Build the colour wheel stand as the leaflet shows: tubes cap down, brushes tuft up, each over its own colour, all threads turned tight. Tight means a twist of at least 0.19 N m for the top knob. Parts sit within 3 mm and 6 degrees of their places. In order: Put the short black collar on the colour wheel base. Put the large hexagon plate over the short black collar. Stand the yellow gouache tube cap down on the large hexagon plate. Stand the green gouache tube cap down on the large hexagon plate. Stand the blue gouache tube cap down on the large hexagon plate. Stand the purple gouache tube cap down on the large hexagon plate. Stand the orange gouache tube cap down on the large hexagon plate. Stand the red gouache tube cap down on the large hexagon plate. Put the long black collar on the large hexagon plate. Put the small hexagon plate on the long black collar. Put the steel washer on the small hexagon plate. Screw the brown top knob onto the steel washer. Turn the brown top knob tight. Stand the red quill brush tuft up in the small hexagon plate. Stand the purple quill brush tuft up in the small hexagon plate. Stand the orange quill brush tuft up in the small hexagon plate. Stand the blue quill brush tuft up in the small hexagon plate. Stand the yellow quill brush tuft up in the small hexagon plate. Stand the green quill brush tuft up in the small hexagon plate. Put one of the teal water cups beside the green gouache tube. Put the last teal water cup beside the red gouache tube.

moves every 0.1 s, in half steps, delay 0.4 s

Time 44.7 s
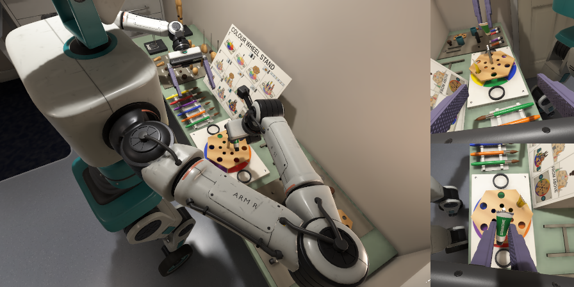C555 R513656367481587545594502535022e532589262 L480659422534547419408500461128e383612473

R495572534524504512500
R500574520516504508500
R502556509508504504500
R501534502
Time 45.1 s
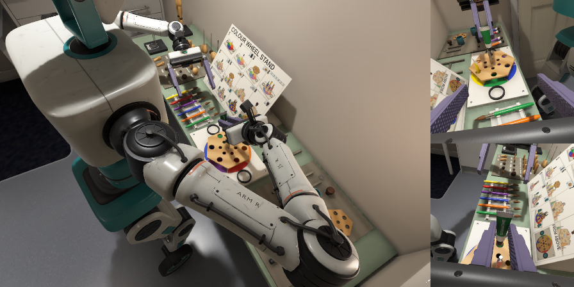C555 R504658385460555573588500548022e534595265 L480659422534547419408500461128e383612473

R502516499500502500500
hold
hold
hold
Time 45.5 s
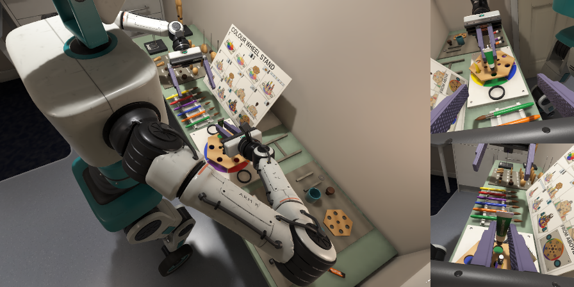C555 R503671390457542580588500547022e533609269 L480659422534547419408500461128e383612473

R500504500
R500510500
R500516500
R499524498
